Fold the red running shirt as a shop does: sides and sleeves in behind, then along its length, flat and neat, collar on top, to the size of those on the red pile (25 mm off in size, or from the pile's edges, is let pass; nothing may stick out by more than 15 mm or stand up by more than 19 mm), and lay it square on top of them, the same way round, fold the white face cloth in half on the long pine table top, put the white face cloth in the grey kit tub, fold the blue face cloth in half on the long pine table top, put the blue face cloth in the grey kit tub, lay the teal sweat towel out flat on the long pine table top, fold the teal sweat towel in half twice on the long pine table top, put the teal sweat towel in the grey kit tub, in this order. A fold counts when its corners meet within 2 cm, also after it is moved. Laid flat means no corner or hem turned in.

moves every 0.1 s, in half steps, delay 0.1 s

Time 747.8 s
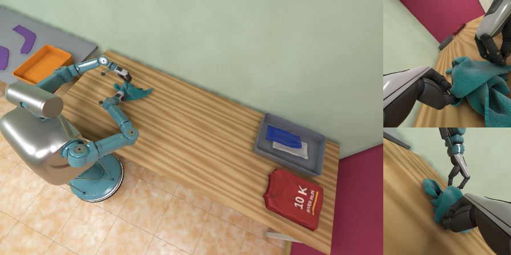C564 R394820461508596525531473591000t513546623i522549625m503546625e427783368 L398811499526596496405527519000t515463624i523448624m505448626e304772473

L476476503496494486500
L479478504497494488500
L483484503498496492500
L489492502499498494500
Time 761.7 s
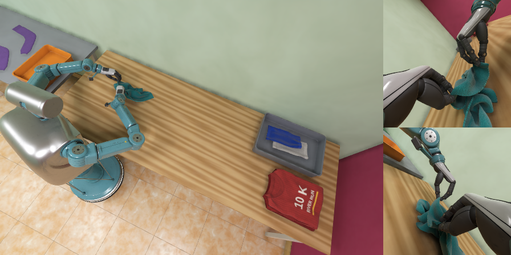C564 R398800461497591542495458590000t515536625i522551626m505550625e439774357 L385799490542591501410542497000t515462624i523448624m505448626e274771474

R503488501503506501500 L498488501
R504484500504508500500 L497486502501500497500
R505482501504510500500 L497482502500500496500
R507478500504512500500 L495480503500502496500
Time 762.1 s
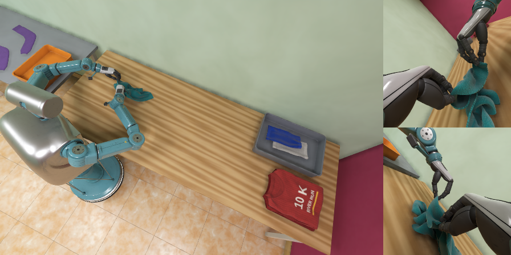C564 R399797461499590544498456590000t515536625i522551626m505550625e439775357 L385796490544590502410544497000t515462624i523448624m505448626e273770474

R507474500504514500500 L496478505500502496500
R507472500504514500500 L496472505501502495500
R510468501506516499500 L495468503501502495500
R510464501506516499500 L495466503499502494500
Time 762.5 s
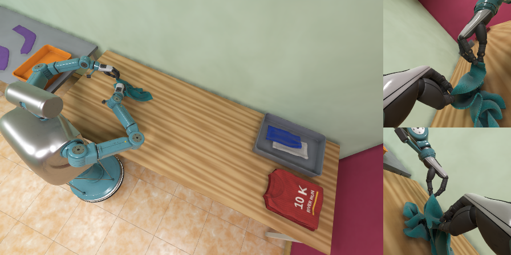C564 R401791462504588547508453588000t515536625i522551626m505550625e438775358 L384790491548588502412548498000t515462624i523448624m505448626e272769474

R509462499506518499500 L497466502499502494500
R510462501506518499500 L497464502500500493500
R508460502506518499500e498486515 L497462502500500493500
R508460502506518499500 L497460502500502493500
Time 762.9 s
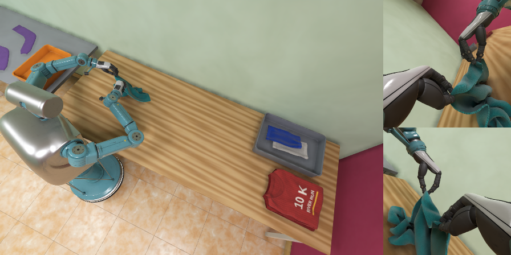C564 R403783462511586550518449584000t515537625i522551626m505551625e437774361 L384783492552586501414552499000t515462624i523447624m505448626e270768475

R510458501506516499500 L497460502501502495500
R510456501506508499500 L497458499501496495500
R512454500508500498500 L498456497500492493500
R512454500508494498500 L498452497500488493500
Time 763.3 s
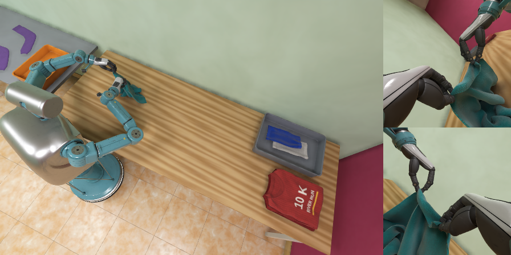C564 R405774462516583553525445580000t515537625i522551626m505551625e437771364 L383774492555583502417555498000t515462624i523447624m506448626e269766475

R513452502506494499500 L497450499500488493500
R513450502506494499500e513472494 L496450498500488493500t504472488
R513448502508494498500e513470494 L496448498500488493500e492478502
R513448502508494498500 L497446495502488492500
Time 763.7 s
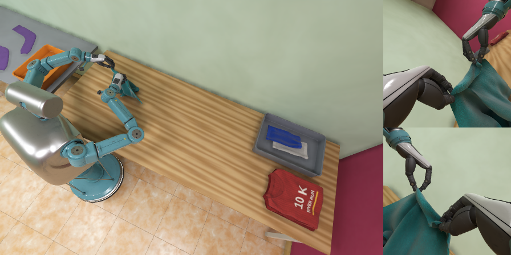C564 R408763463515580558520440578000t515537625i522551626m505551625e439766363 L383764491559580507420560491000t515462624i523447624m506448626e268762475

R513446502506496499500 L497446495502488492500m499512493
R510446501506494499500 L498448497500488493500
R510448501508494498500 L498446497500488493500
R509450499508494498500 L498448497500490493500i496515493
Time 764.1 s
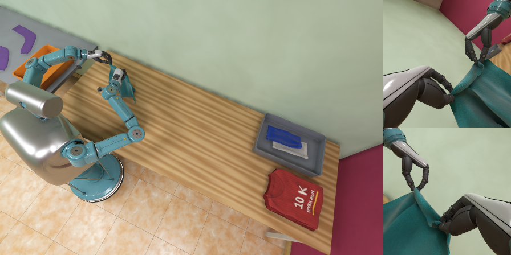C564 R410752463513577562516436575000t515537625i522551626m505551625e441761362 L382752491563577513425564485000t515461624i524447624m501450625e267759476

R509450499508496498500 L498448497502490492500t504475488m502506497
R507450500506496499500 L498452497503492493500i497516493
R509450499506498499500e505472497 L499452498501494495500i499517493
R508452498507500500500 L499452498501496495500
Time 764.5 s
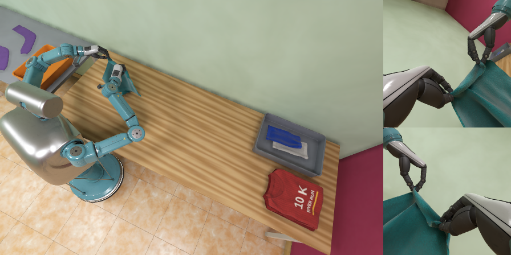C564 R412741463512574566513433573000t515537625i522552626m505551625e442757361 L382741490565573519429568481000t514458623i521446624m504455623e269756476

R506452499507500500500 L501452497503496493500
R504454500506500499500 L501452497503496493500
R504454500506500499500 L501452497501496495500m501505498
R503456498506498499500 L502454496501496495500
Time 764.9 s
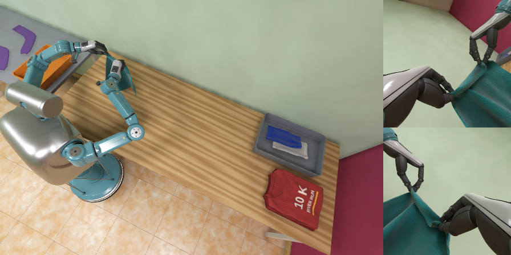C564 R413732463512571569513429570000t515537625i522552626m505551625e442752362 L382732490568571521432571480000t514459623i522446625m504456623e271754477

R505456497506498499500 L502458496501496495500
R506460499506500499500 L502462496501496495500m500506497
R503464501506500499500 L502464496501498495500
R502468499 L501468497502498496500t504474488e505484501
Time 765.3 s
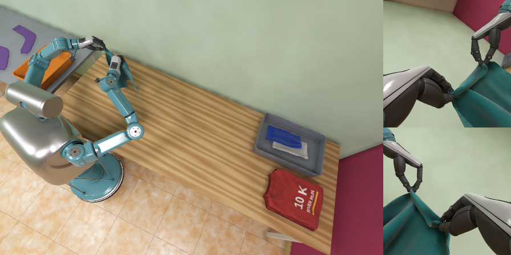C564 R414722463512567573512426566000t515537625i522552626m505551625e442748362 L383722489570567524436574478000t514459623i522447625m506455624e275751478

R502472499504500500500 L501472497502498496500
R502476499 L501476497502498496500
R502482499503500498500 L502480499501498497500m499506496
R502486499 L502484499501498497500
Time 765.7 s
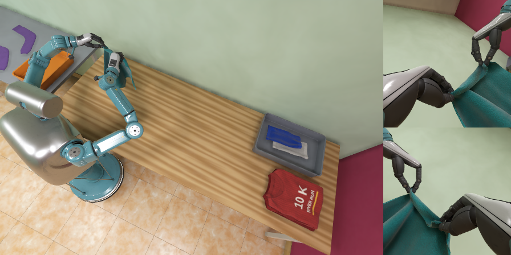C564 R414717463513565575511424564000t515537625i522552626m505551626e442745363 L383717489571565526438576478000t514459624i523447625m506455624e276748478

R502488499e502488496 L502488499
R500490500 L501492497
R500494500 L500494500
hold
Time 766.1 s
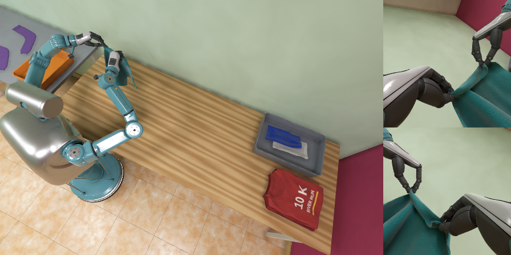C564 R414714463513565575511424564000t515537625i522552626m505551626e442743362 L384715489572564526439576478000t514459624i523447625m506455624e278748479

hold
hold
hold
hold
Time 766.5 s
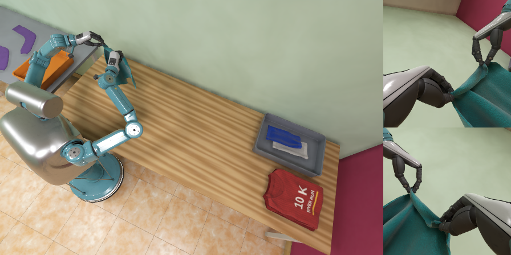C564 R414714463513565575511424564000t515537625i522552626m505551626e442743362 L384714489572564526439576478000t514459624i523447625m506455624e278747479

hold
hold
hold
hold
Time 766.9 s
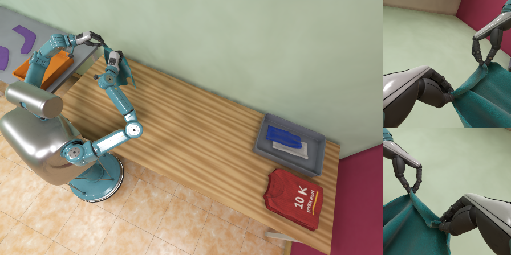C564 R414714463513565575511424564000t515537625i522552626m505551626e442743362 L384714489572564526439576478000t514459624i523447625m506455624e278747479

hold
hold
hold
hold
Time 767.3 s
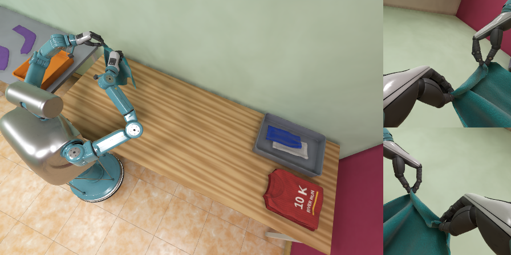C564 R414714463513565575511424564000t515537625i522552626m505551626e442743362 L384714489572564526439576478000t514459624i523447625m506455624e278747479

hold
hold
hold
hold
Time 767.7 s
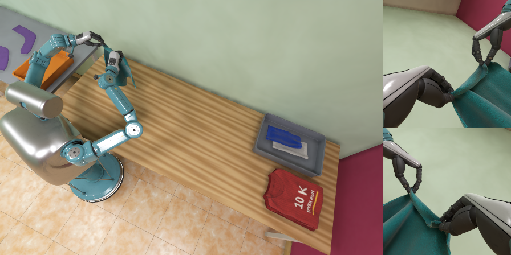C564 R414714463513565575511424564000t515537625i522552626m505551626e442743362 L384714489572564526439576478000t514459624i523447625m506455624e278747479

hold
hold
hold
hold
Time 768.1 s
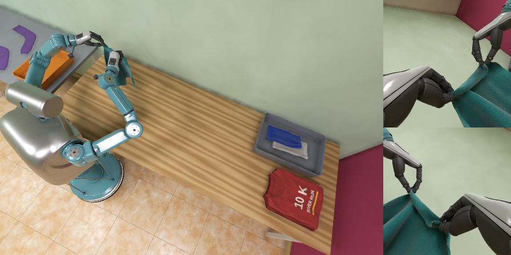C564 R414714463513565575511424564000t515537625i522552626m505551626e442743362 L384714489572564526439576478000t514459624i523447625m506455624e278747479

hold
hold
hold
hold
